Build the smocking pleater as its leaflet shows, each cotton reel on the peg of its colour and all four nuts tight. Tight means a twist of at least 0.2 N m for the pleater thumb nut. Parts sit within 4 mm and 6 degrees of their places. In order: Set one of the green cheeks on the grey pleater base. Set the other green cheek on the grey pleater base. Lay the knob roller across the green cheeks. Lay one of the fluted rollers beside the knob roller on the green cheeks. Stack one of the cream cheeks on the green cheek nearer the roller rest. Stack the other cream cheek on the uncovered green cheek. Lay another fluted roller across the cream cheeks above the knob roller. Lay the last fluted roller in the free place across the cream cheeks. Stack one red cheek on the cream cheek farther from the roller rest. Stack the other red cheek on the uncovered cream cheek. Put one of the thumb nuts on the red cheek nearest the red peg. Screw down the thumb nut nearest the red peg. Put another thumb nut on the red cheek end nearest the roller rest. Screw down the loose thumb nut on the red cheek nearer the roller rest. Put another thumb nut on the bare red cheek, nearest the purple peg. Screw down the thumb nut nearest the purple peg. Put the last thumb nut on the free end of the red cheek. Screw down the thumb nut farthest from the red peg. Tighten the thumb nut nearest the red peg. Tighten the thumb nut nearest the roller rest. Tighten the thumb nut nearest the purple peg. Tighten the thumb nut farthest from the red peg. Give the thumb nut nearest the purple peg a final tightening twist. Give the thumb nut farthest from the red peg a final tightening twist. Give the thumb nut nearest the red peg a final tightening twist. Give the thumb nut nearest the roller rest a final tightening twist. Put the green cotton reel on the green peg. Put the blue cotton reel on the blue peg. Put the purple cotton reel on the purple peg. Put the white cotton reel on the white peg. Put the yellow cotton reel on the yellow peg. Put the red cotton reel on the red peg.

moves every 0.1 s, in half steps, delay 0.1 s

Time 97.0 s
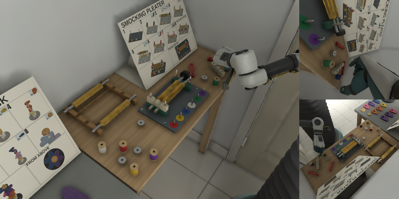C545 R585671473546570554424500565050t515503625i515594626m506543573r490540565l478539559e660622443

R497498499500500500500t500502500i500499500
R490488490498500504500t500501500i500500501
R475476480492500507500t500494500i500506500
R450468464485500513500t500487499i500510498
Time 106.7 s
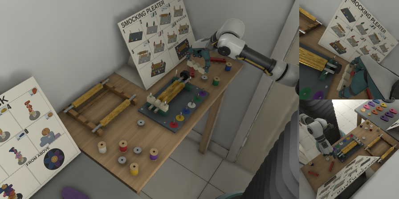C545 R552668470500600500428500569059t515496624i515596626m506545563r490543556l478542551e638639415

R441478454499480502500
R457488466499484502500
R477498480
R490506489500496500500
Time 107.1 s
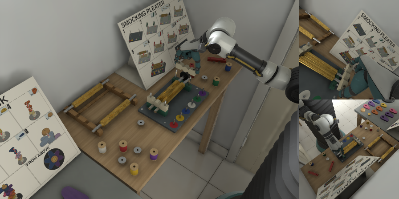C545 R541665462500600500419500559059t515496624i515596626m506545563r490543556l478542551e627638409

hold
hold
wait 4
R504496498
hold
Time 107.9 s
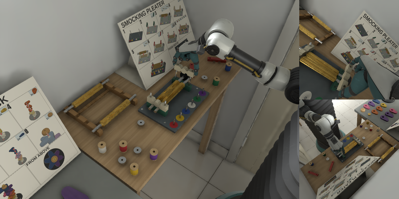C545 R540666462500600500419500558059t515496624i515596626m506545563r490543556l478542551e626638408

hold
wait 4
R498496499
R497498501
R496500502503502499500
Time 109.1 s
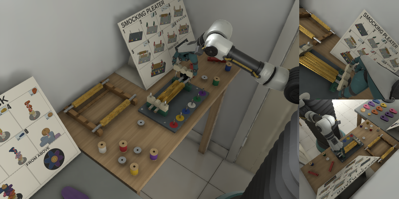C545 R540667463500600501419500559059t515496624i515596626m506545563r490543556l478542551e625638408

R501508498
R501508498t501522502
R501506498
R502506497
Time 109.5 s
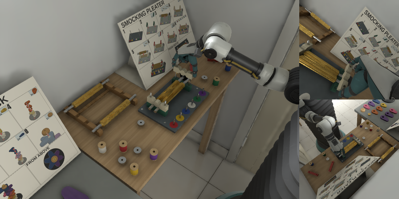C545 R540670463501600501420500560059t515496625i515595626m506545563r490543556l478542551e626638407

R502508497
R500508496
R499508497
R501508498
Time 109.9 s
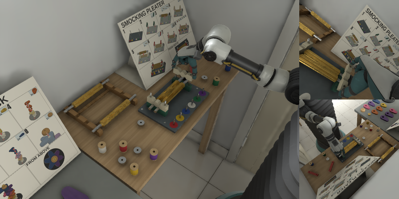C545 R540672463501600501420500560059t515496625i515595626m506545563r490543556l478542551e626638407

R501508498
R501508498
R501508498
R501508498
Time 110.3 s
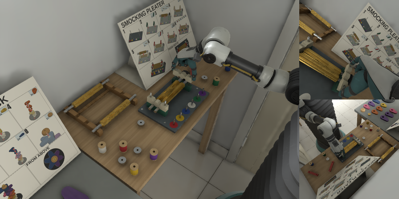C545 R540674463500600501420500560059t515496625i515595626m506545563r490543556l478542551e626638407

R501508498
R501508498
R502508497
R502508497
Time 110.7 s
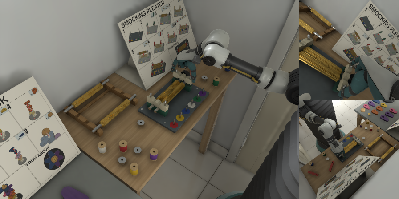C545 R540677463500600501420500560059t515496625i515595626m506545563r490543556l478542551e627638407

R499508497
R499508497
R499506497
R501504498
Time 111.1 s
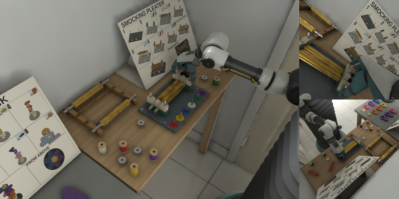C545 R540679463500600501420500560059t515496625i515595626m506545563r490543556l478542551e627638406

R501502498
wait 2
Rt501511501i500489501
Rt500499500i500499500
Rt500498500i500502500
Rt500496500i500504500
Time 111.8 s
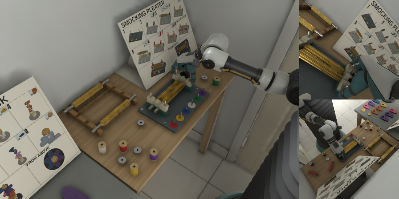C545 R540680463500600501420500560062t515494624i515597625m506545563r490543556l478542551e627638406

Rt500495499i500507499m500499503r500499502l500499501
Rt500495499m500499506r500497503l501497503
Rt500499499r500498506l501498505
Rm500500506r500499504
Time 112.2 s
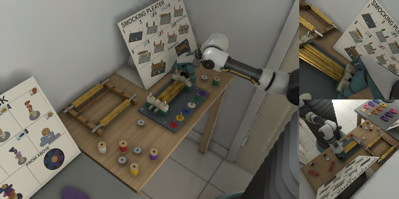C545 R540680463501600501420500560071t515488623i515604624m506544567r490541558l478539553e627638406

Rm500500506l500500502
Rt500501501r500500502l500500502
Rt500502501
Rr500500502
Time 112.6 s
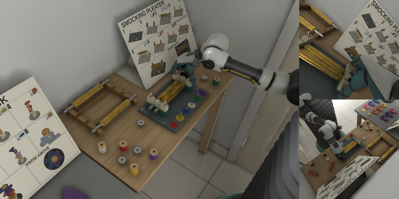C545 R540680463500600501420500560070t515489623i515604624m506544573r490541562l478539557e627638406

Rr500500502l501500502
R501494498m500499501r500500502
R501478498r500500502
R501460498l500500501
R503442502
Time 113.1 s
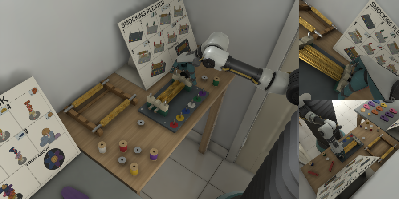C545 R540678463500600501420500560069t515490623i515604624m506543574r490541565l479539559e627638406

R510434511500504500500
R531440534502512501500
R549454554502520501500
R553474559502522501500
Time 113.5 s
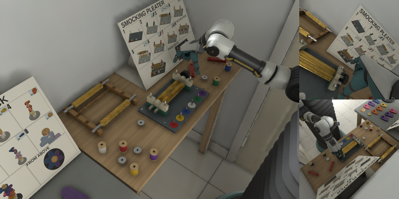C545 R544667467500600502423499564069t515490623i515604624m506543575r490541566l479539559e628638410

R545484550502518501500
R531490534502514501500
R518492520
R509494508500504500500
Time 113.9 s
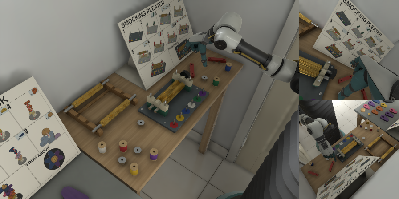C545 R552664477499600502431498572069t515490623i515604624m506543575r490541566l479539559e635637417

hold
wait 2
Rt500499500
Ri503500500m500501511
Ri506501500m499513533
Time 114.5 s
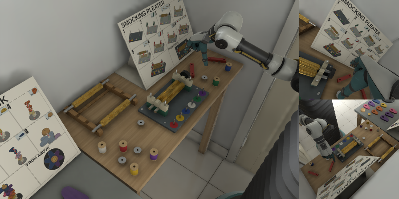C545 R552664478499600502432498573069t515490624i515604624m506543575r490541566l479539559e636637419

Rt500498499i507502500m499544547
Ri506501500m501558537
Ri503500500m501548516
Rt500499500m501525502
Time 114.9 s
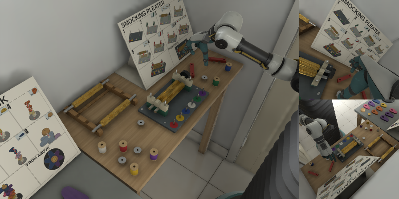C545 R552664478499600502432498573090t515489623i523606624m505581624r490541566l479539559e635637419

hold
hold
hold
B501500505
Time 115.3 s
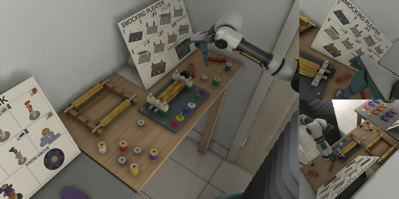C545 R552664478499600502432498573096t515487623i524606624m506606626r490541566l479539559e635637419

B502499514
B504498525
R498498499 B505498535
B507498545
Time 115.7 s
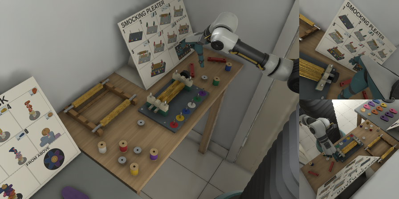C545 R545664474499600502428498569096t515488623i524606624m506606626r490541566l479539559e632637419

B509497553
B510497560
B511497567
B511497573
